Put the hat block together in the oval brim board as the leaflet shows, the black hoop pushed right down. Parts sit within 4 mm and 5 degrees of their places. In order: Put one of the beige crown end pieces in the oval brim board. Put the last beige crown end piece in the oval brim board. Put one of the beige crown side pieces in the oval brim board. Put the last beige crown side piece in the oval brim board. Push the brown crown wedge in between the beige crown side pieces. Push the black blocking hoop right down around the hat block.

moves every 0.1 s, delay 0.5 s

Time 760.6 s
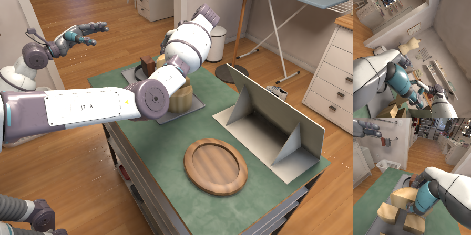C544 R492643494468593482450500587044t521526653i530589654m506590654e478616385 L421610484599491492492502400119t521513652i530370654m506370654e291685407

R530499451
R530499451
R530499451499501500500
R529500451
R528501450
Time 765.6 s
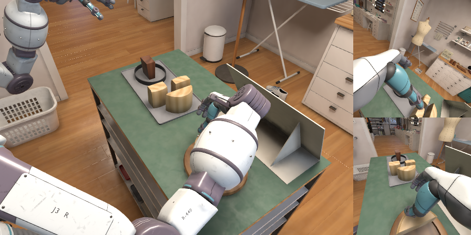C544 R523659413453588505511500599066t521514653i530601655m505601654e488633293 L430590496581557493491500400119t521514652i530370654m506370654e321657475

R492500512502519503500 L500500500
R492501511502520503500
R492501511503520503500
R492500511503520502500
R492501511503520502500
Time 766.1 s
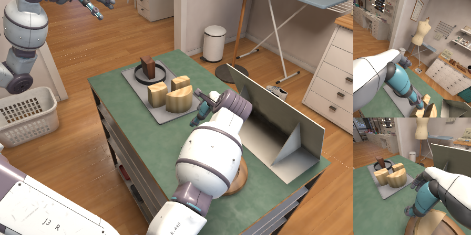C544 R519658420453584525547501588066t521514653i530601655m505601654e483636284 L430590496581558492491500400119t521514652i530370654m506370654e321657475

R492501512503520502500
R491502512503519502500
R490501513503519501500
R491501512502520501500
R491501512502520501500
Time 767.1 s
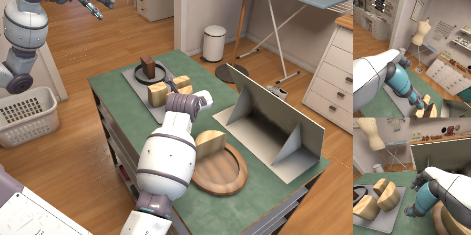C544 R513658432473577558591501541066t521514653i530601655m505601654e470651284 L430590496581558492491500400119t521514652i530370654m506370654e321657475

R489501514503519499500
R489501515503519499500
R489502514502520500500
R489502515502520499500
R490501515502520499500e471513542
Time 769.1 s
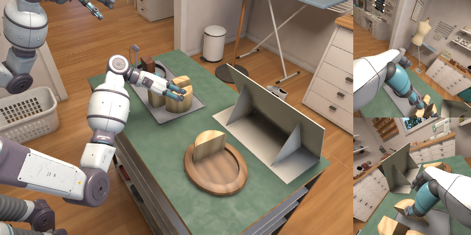C544 R498658460567558546556501417066t521515653i530601655m505601654e426676357 L430590496581558492491500400119t521514652i530370654m506370654e321657475

hold
R506511503
R511521506
R514529507
R514527507
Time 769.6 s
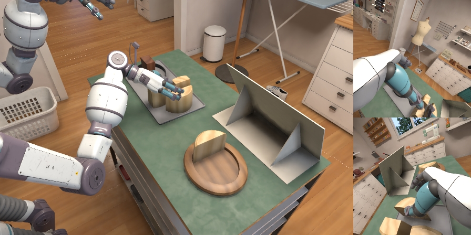C544 R497658461571558541550500414066t521515653i530601655m505601654e423675362 L430590496581558492491500400119t521514652i530370654m506370654e321657475

R512525506e504500498
R509520505
R505512503
R502505501
hold
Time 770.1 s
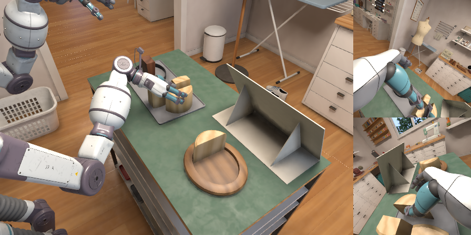C544 R502667463571558541550500414066t521515653i530601655m505601654e423675362 L430590496581558492491500400119t521514652i530370654m506370654e321657475

hold
hold
Rt500504500i499496500m500497500
Rt500505500i499495500m500495500
Rt500505500i500495500
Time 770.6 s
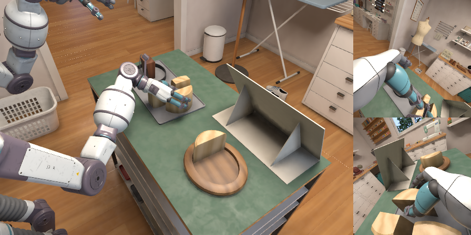C544 R505674465571558541550500414066t521515653i530601655m505601654e424675362 L430590496581557492491500400119t521514652i530370654m506370654e321657475

Rt500504500i500495500m500495500
Rt500504500i500495500m500495500
Rt500504500i500495500m500495500
Rt500504500i500495500m500495500
Rt500504500i500495500m500495500
Rt500499500i500495500m501500500
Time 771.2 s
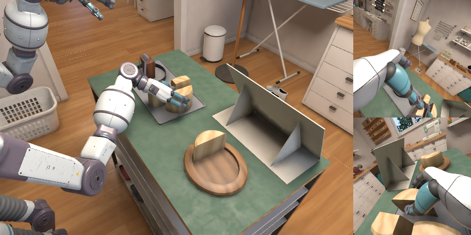C544 R505674465570558541550500414057t521519653i530596655m505597654e424675362 L430590496581558492491500400119t521514652i530370654m506370654e321657475

Rt500504499i500497499m500499499
Rt501514498i500493499m500496499
Rt502524495i500488497m500493498
Rt502524495i500486497m500492498
Rt502524495i500485496m501491498
hold
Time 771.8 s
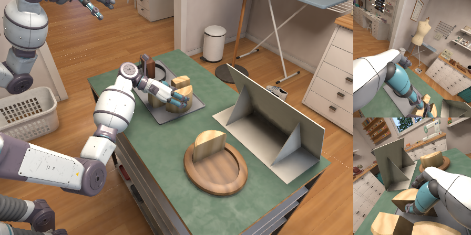C544 R505674465570558541550500414048t521521653i530588655m506591655e424675362 L430590496581558492491500400119t521514652i530370654m506370654e321657475

hold
R500487499m500491498
R501475496
R504463491
R506461483e513497496
R510459476e516498491
R513458470e517498488
R515459466500501500500e517498487
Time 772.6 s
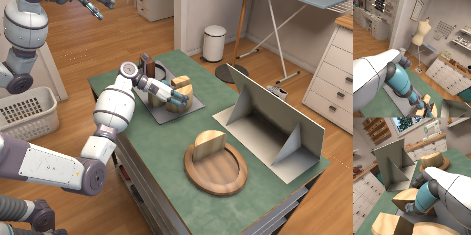C544 R505669465570558542551500414044t521524653i530588654m506590654e425675362 L430590496581557492491500400119t521514652i530370654m506370654e321657475

R515459464e518498486
R516463461e518499483
R518467458e518500480
R520473453e517500475
R521479451500501500500e516501471
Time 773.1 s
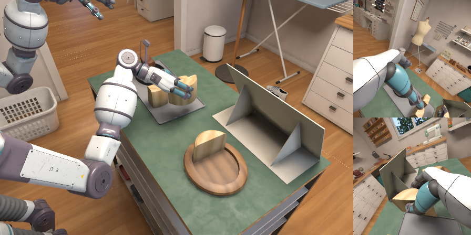C544 R510649452570558541550501414044t521524653i530588654m506590654e432674358 L430590496581557492491500400119t521514652i530370654m506370654e321657475

R521486449e513503466
R521493448e507505464
R522499448500501499500e490511469
R522505448
R520513449500501500500
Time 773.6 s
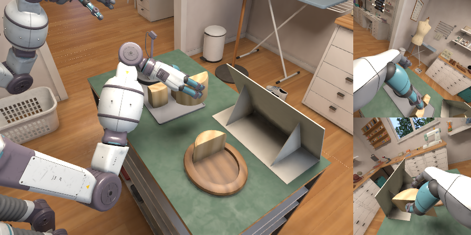C544 R519634430571558541550501413044t521524653i530588654m506590654e440674347 L430590496582557492491500400119t521514652i530370654m506370654e321657475

R520517450
R520524452500502500500e491505453
R519529454e489504452
R517533457e486504453
R515535460e483503456
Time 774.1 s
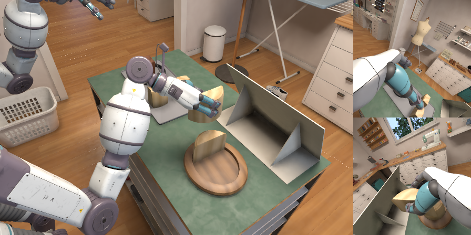C544 R529634407571557541550501413044t521524653i530588654m506590654e439677333 L430590496581557492491500400119t521514652i530370654m506370654e321657475

R514536465e482502462
R512535471e483501468
R507534481e484501477
R503529489e487501485
R501518496
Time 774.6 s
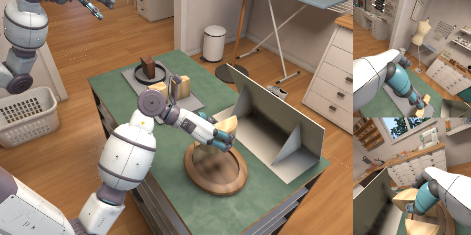C544 R538647384571558540548501413044t521524653i530588654m506590654e433680310 L430590496581558492491500400119t521514652i530370654m506370654e321657475

hold
hold
R499499500
hold
R499503499500501501500
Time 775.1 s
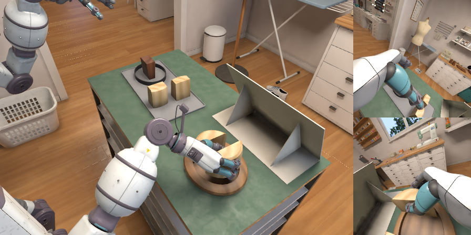C544 R543664373572557540548501412044t521524653i530588654m506590654e425681295 L430590496581557492491500400119t521514652i530370654m506370654e321657475

R500509498499501502500
R500513497499500503500t504524495i499486497
R500514497
R500512497500500501500e497500495
R501509497
R502504497
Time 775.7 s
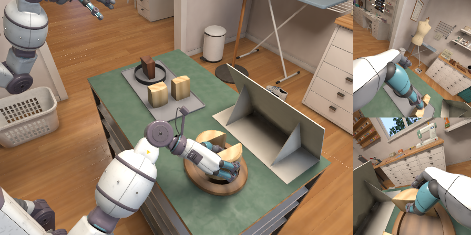C544 R543666372571559539547501412044t521524653i530588654m506590654e424681295 L430590496581558492491500400119t521514652i530370654m506370654e321657475

hold
hold
hold
Rt501524495
Rt500518497i499489498m500494498
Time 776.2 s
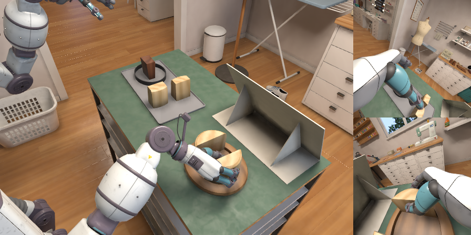C544 R543671371570560539548501412044t523524653i530588654m506589654e423681293 L430590496581558492491500400119t521514652i530370654m506370654e321657475

R500502500t500506499i500496499m500498499
Rt500499500i500501500m500501500
hold
R501498500i500501500m500501500
R501487500500499500500t500501500i500502500m500502500
R500475502500498500500t500498500i500503500m500504500e511496500
R497466506500493501500t500494500i500508500m500507500e516494494
R493465511499487501500t499491500i500510500m500509500e518491488
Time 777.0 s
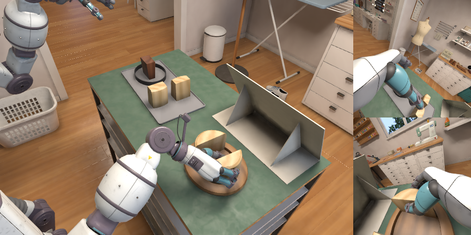C544 R543672371570560539548501412047t523521653i530588654m506590654e422681293 L430590496581558492491500400119t521514652i530370654m506370654e321657475

R491472514498483502500t498495500i500509500e516490482
R491479517499480502500i500505500e515489479
R490487519499479502500e513488477
R489492520499479502500e513488476
R489493521499480501500e514486477
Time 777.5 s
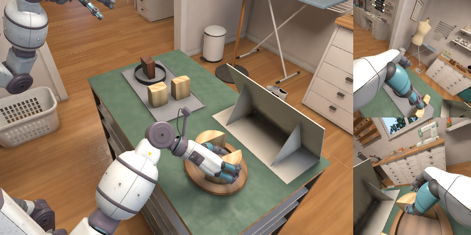C544 R543664372568560541551501414054t523519653i530592654m506594654e426680293 L430590496582557492491500400119t521514652i530370654m506370654e321657475

R489495521498479501500
R489496521498479501500
R489497522499479502500
R489498523499479502500
R489498523498479501500e522480482
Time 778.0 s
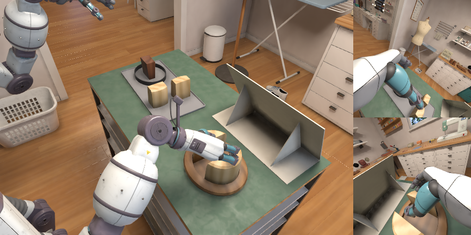C544 R536653383548564560578501437067t521514653i530601654m506601654e435673281 L430590496581557492491500400119t521514652i530370654m506370654e321657475

R489499523498479501500e523478483
R489499523498479501500e524477485
R489499523499480501500e525478488
R489500524499480500500
R489501524498479500500
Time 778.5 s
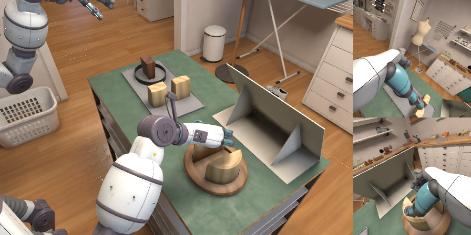C544 R530652393526567570594501465067t521514653i530601654m506601654e441667274 L430590496581558492491500400119t521514652i530370654m506370654e321657475

R489498525498479500500
R489499524498479500500
R489500525499480500500
R489499525499480500500
R488499525498479500500
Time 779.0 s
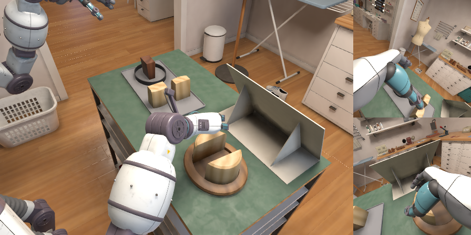C544 R523652405500570572600501499067t521514653i530601654m506601654e454657268 L430590496581558492491500400119t521514652i530370654m506370654e321657475

R489499526498479500500
R489500526499480499500
R488500526499480499500
R488500526499480499500
R488499527499480499500
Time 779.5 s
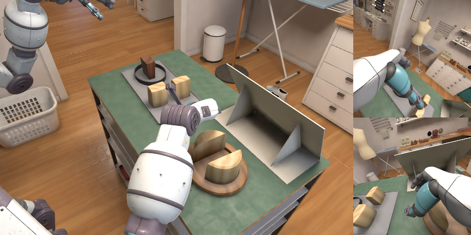C544 R516652419474573563593500537067t521514653i530601654m506601654e470645270 L430590496581558492491500400119t521514652i530370654m506370654e321657475

R487500527499479499500
R487500527498479499500
R487500527499480498500
R487500527499480498500
R486500527499480498500
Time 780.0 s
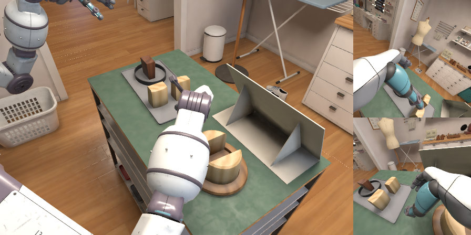C544 R509651430457575550576500564067t521514653i530601654m506601654e478640279 L430590496581558493491500400119t521514652i530370654m506370654e321657475

R486499527499480498500
R486500527499480498500
R486501526500480498500
R486501526500480498500
R486502526500480498500
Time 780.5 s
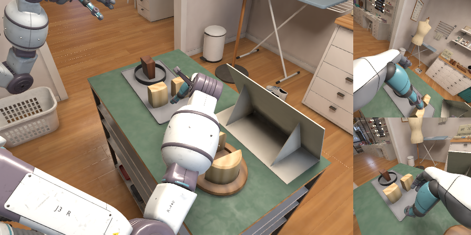C544 R502652442445578531549500587067t521514653i530601654m506601654e485640298 L430590496581558493491500400119t521514652i530370654m506370654e321657475

R486502526499480498500
R486503526500480497500
R486504526500480497500
R486505525500481497500
R486506524500481498500
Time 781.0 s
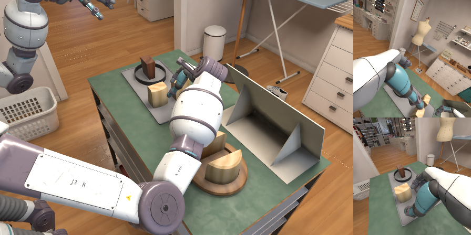C544 R495652455441580510516500599067t521514653i530601654m506601654e488639321 L430590496581558493491500400119t521514652i530370654m506370654e321657475

R485507524501480498500
R486508524501480497500
R488508520501483497500
R491507515500487498500
R495505508500492499500
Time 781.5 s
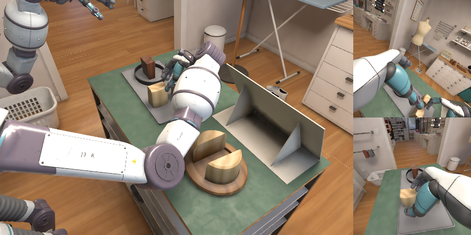C544 R488654467444582489481500598067t521514653i530601654m506601654e487634346 L430590496581558493491500400119t521514652i530370654m506370654e321657475

hold
hold
hold
R500500500
R497506499
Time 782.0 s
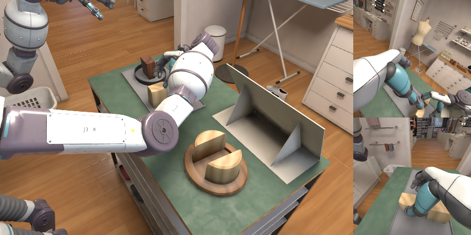C544 R482658477453584474452500588067t521514653i530601654m506601654e483628367 L430590496581558492491500400119t521514652i530370654m506370654e321657475

R494515497
R491524495
R491527495
R492525496e496510491
R493523496
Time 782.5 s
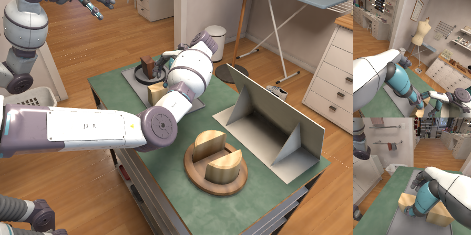C544 R482659478454585473449500586067t521514653i530601654m506601654e483627369 L430590496581558492491500400119t521514652i530370654m506370654e321657475

R495516497
hold
R499502500
hold
hold
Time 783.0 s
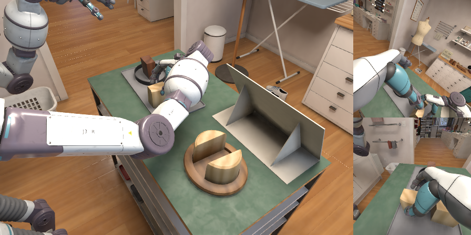C544 R478669476454585473449500586067t521514653i530601654m506601654e481632366 L430590496581558492491500400119t521514652i530370654m506370654e321657475

Rt500503500i500498500m500498500
Rt500506500i500495500m500495500
Rt500506500
Rt500505500i500495500m500495500
Rt500504500i500495500m500495500
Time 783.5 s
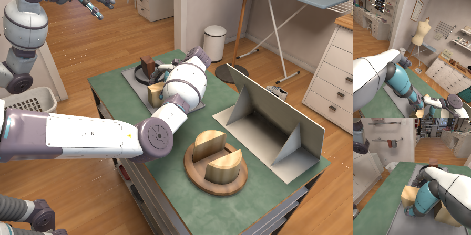C544 R477673475454585473449500586067t521514653i530601654m506601654e480634365 L430590496581557492491500400119t521514652i530370654m506370654e321657475

Rt500504500i500495500m501500500
Ri500495500m500501500
Ri500498500m500498500
Rt501512498i500493499m500494499
Rt501521496i500487498m500491498
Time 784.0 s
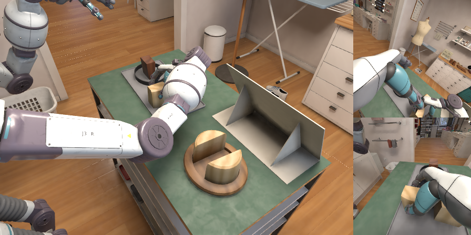C544 R477674475454585473449500586056t522520653i530596654m506596654e480634365 L430590496581558492491500400119t521514652i530370654m506370654e321657475

Rt502523495i500485497
Rt501524495i499484497m500490498
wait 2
R501488498500502500500t502524495
R503475495500503500500
R507464488500507499500
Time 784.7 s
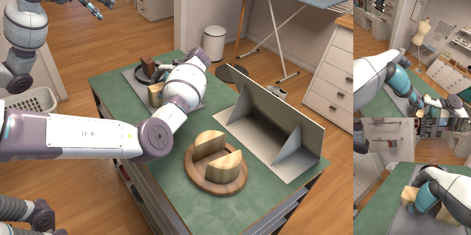C544 R477673475454585473449500586049t521523653i530592655m506594655e480634365 L430590496581558492491500400119t521514652i530370654m506370654e321657475

R511461480500511500500
R515463471500516500500
R518464466501519501500
R519468463500520501500
R519472463500520501500e513499441
R519475462500520500500
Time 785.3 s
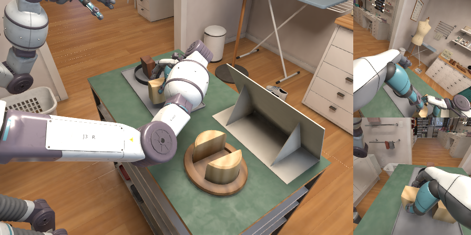C544 R479664472453585476455500589049t521523653i529592655m505594655e482633360 L430590496582557492491500400119t521514652i530370654m506370654e321657475

R520479461500520500500
R520483459500520501500
R521487458500520501500
R522491457500521501500
R522494456500521500500
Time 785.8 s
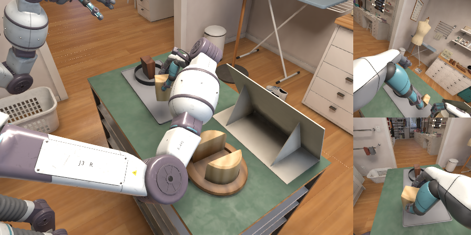C544 R488646454448585495490500600049t521523653i529592654m505593655e491634328 L430590496582557492491500400119t521514652i530370654m506370654e321657475

R522497455500520500500
R522498454500520500500
R522499454500520500500
R522500454500520500500
R522500455500520500500
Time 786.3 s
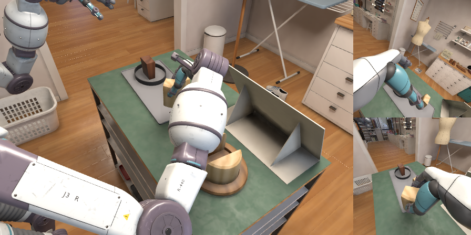C544 R497640435449585512523500597049t521523653i529592654m505593655e491632303 L430590496582557492491500400119t521514652i530370654m506370654e321657475

R522500455500520500500
R520500457500519500500
R519500459500518500500
R517500464500516500500
R514500470499513500500e493457469
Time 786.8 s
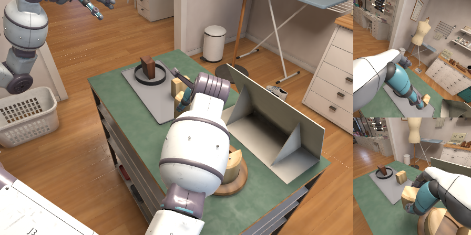C544 R509640413456585530555500583049t521523653i529592654m505593655e486624272 L430590496582557492491500400119t521514652i530370654m506370654e321657475

R512501474499511500500e493462474
R511502476500511500500e489481480
R511508476500511500500e484503484
R510512478499510500500
R507508486
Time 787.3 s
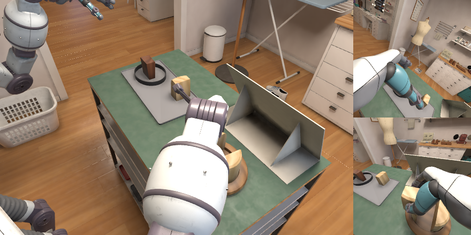C544 R518640394467584542578499562049t521523653i529592654m505593655e479606247 L430590496582557492491500400119t521514652i530370654m506370654e321657475

hold
hold
hold
R501500501
R506501504
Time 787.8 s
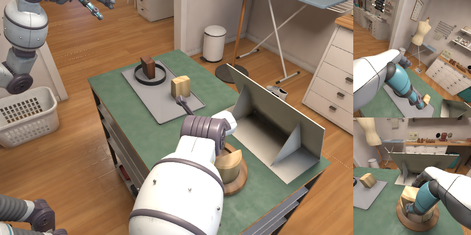C544 R524643382475585547588500547049t521523653i529592654m505593655e473600237 L430590496582557492491500400119t521514652i530370654m506370654e321657475

R513501508
R519501511500500499500
R521502512
R520502512
R517501510
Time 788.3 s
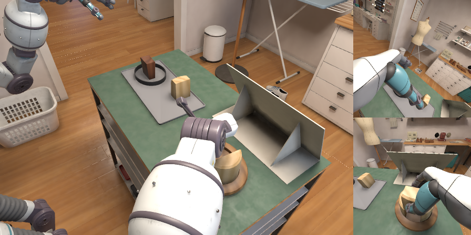C544 R525644382475585547588500547049t521523653i529592654m505593655e472601237 L430590496581558492491500400119t521514652i530370654m506370654e321657475

R510500506
R503500502
R500499500499500499500
hold
hold
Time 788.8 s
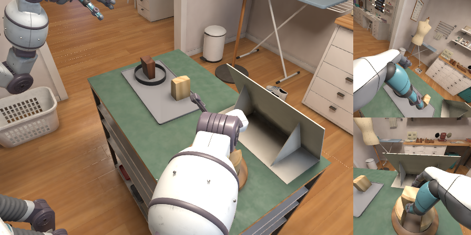C544 R534645388475585547588500547049t521523653i529592654m505593655e477602243 L430590496581558492491500400119t521514652i530370654m506370654e321657475

hold
R500503500
R499508499
R499513499
R500516500501500501500
